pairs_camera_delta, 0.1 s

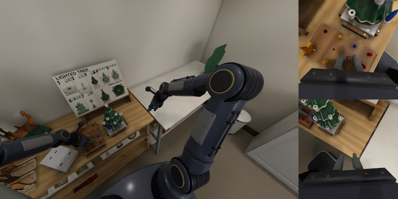R 1 62 722, -43 52 73, 32 -67 67, 28. L -403 274 715, 20 37 91, 88 34 -33, 29. Base. Camera 740, 0 -70 -71

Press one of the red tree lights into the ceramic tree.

R: position x=+0 y=+0 z=+0 | L: position x=+0 y=+0 z=+0 rotation rx=-0.1 ry=-0.1 rz=+0.1 grip=-29 | base forward=+0 left=+0 turn_left=+0.0
